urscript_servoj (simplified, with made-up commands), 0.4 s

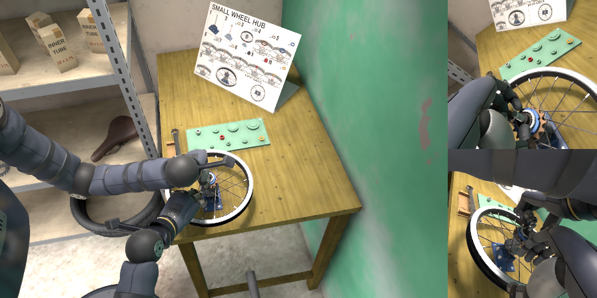R joints 28 11 -68 104 14 -48 20, 404 165 116, 18 29 -94, 50 80 34, 40, tips 15 20 124, 21 75 125, 4 74 126, -12 75 122, -27 77 109. L joints 12 10 -20 108 -29 -115 93, 474 264 110, 15 1 -99, -8 -100 -2, 11, tips 17 -28 106, 18 -66 108, 6 -43 74, -10 -40 66, -21 -39 60. Torso joints 777. Base. Camera 475 -289 897, 6 63 -77, 98 -17 -6
right: servoj([0.4844, 0.1987, -1.1912, 1.8191, 0.2414, -0.8399, 0.3462])
right: rq_move(149)
right: set_thumb([0.015, 0.020, 0.124])
right: set_index([0.021, 0.075, 0.125])
right: set_middle([0.004, 0.074, 0.126])
right: set_ring([-0.012, 0.075, 0.122])
right: set_little([-0.027, 0.077, 0.109])
left: servoj([0.2142, 0.1669, -0.3471, 1.8800, -0.5027, -2.0073, 1.6259])
left: rq_move(225)
left: set_thumb([0.017, -0.028, 0.106])
left: set_index([0.018, -0.066, 0.108])
left: set_middle([0.006, -0.043, 0.074])
left: set_ring([-0.010, -0.040, 0.066])
left: set_little([-0.021, -0.039, 0.060])
set_torso([0.777])
set_base([0.000, 0.000, 0.0000])

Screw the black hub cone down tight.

right: rq_move(148)
right: set_thumb([0.015, 0.019, 0.124])
right: set_middle([0.004, 0.074, 0.125])
right: set_ring([-0.012, 0.074, 0.121])
left: servoj([0.2144, 0.1692, -0.3500, 1.8802, -0.4980, -2.0033, 1.6209])
left: rq_move(245)
left: set_thumb([0.017, -0.033, 0.106])
left: set_index([0.018, -0.061, 0.108])
